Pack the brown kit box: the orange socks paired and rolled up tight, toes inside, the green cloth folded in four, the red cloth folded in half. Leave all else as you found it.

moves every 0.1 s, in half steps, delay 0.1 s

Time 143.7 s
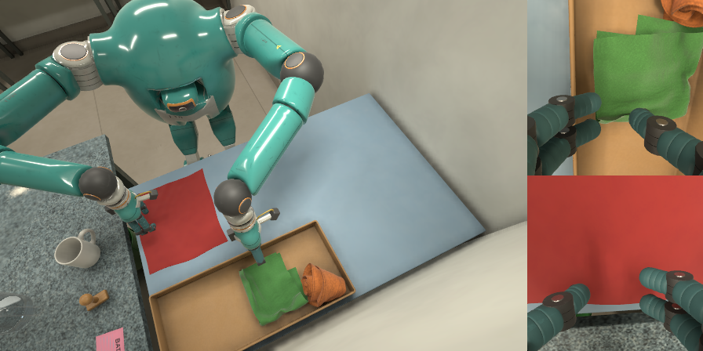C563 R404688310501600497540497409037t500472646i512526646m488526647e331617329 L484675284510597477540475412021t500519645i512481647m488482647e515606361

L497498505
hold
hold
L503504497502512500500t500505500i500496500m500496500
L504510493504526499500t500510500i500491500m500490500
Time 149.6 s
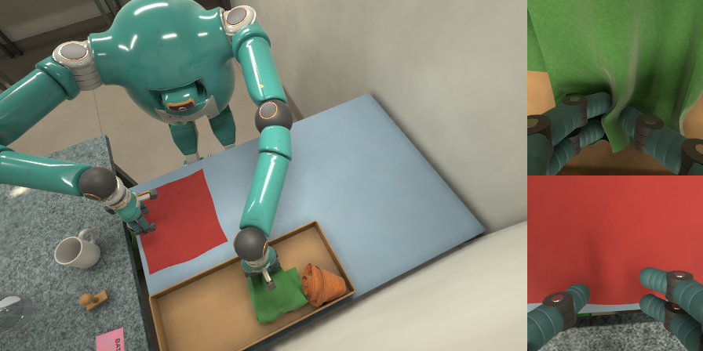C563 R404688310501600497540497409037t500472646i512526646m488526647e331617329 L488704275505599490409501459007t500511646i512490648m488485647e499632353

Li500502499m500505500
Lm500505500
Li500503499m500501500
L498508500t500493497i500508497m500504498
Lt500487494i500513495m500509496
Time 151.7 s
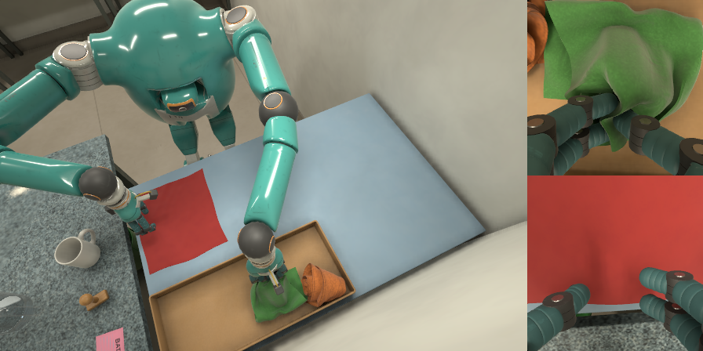C563 R404688310501600497540497409037t500472646i512526646m488526647e331617329 L493691269508598480409499459000t500507644i512494647m488492645e502626353

L500500498
hold
hold
L503504497498500500500
L506506491494500499500
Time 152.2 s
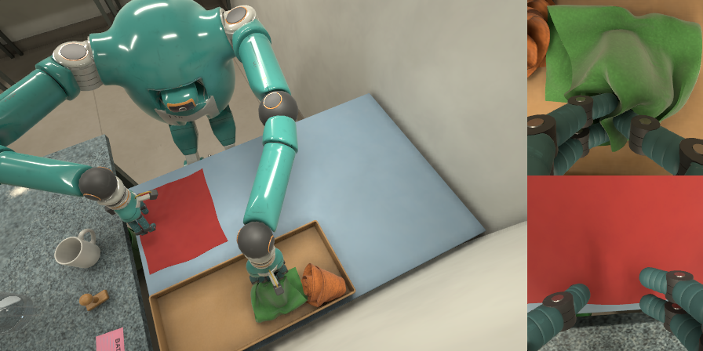C563 R404688310501600497540497409037t500472646i512526646m488526647e331617329 L493691268509597479409500459000t500507644i512494647m488492645e502625353

L511510486490500498500
L515514481488500497500
L515516481488500497500
L510516482490500498500
L506518491
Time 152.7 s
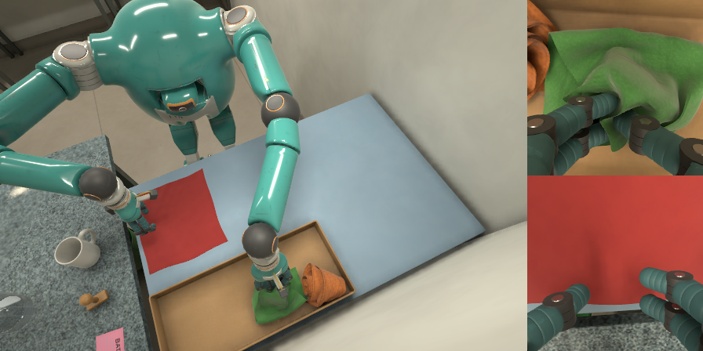C563 R404688310501600497540497409037t500472646i512526646m488526647e331617329 L497694263511595471409498459000t500507644i512494647m488492645e503627354

L502522498
L499522504
L496520507502500500500
L496514507504500501500
L496512509504500501500
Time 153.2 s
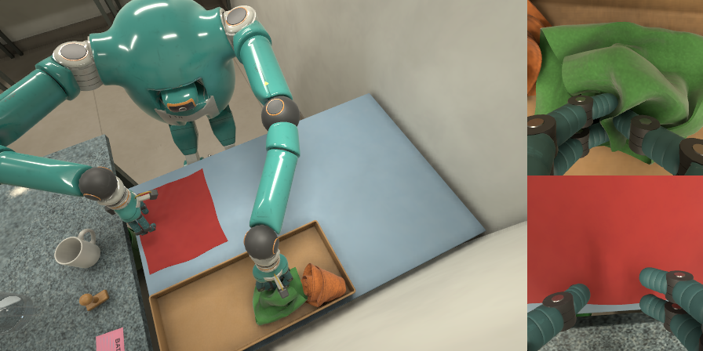C563 R404688310501600497540497409037t500472646i512526646m488526647e331617329 L497700264511595470409498459000t500507644i512494647m488492645e503630354

L496510507504500501500
L499508504504500501500
hold
L500502502
hold
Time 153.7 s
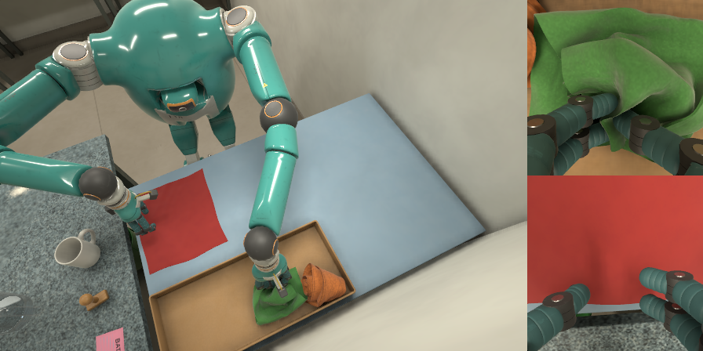C563 R404688310501600497540497409037t500472646i512526646m488526647e331617329 L496701265510596473409498459000t500507644i512494647m488492645e502631353

hold
hold
L500486498
L503468497
L503448495498500500500
L503432495496500499500
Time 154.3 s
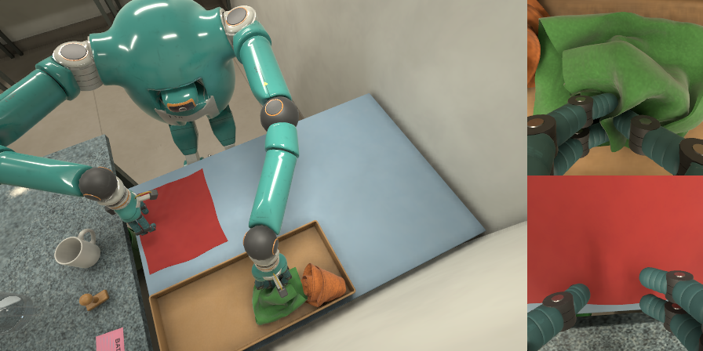C563 R404688310501600498540497409037t500472646i512526646m488526647e331617329 L496698265510596473409498459000t500507644i512494647m488492645e503630353

L503424495496500499500
L501422494
L500422498
L499420504
L495420513502500500500
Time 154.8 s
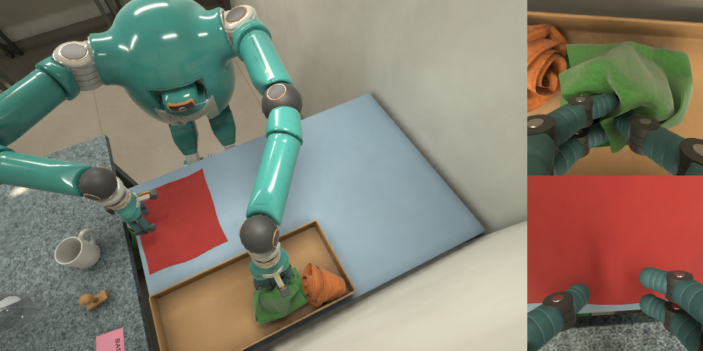C563 R404688310501600498540497409037t500472646i512526646m488526647e331617329 L497678263511595471409498459000t500507644i512494647m488492645e504619354

L491418521506500501500
L488418526508500502500
L488418528508500502500
L488420528508500502500
L487422530505500503500
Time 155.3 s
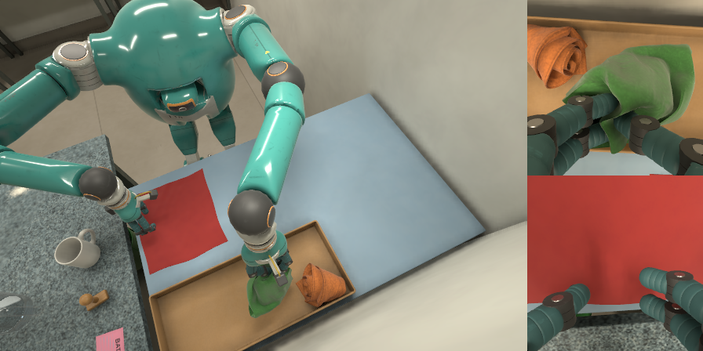C563 R404688310501600498540497409037t500472646i512526646m488526647e331617329 L495656269510596475409499459000t500507644i512494647m488492645e504607357

L487430530504500501500
L487440530504500501500
L485452529502500500500
L488462528
L491472523498500500500
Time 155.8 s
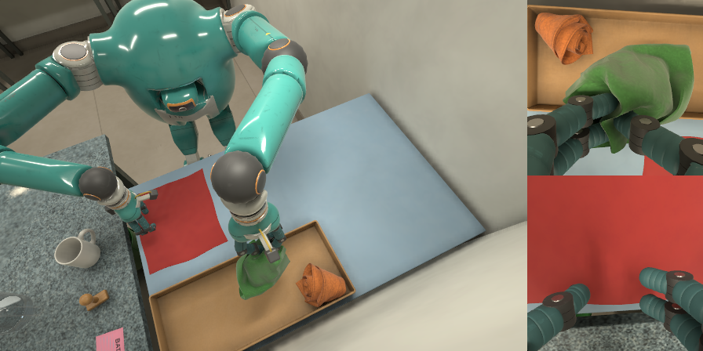C563 R404688310501600498540497409037t500472646i512526646m488526647e331617329 L491638277509597478409499459000t500507644i512494647m488492645e506597361

L495480515
L498490508
hold
hold
hold
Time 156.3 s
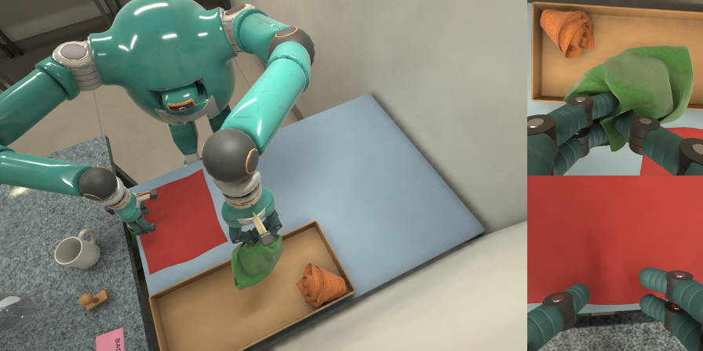C563 R404688310501600498540497409037t500472646i512526646m488526647e331617329 L489633281509597478409499459000t500507644i512494647m488492645e509594363

hold
hold
hold
hold
hold
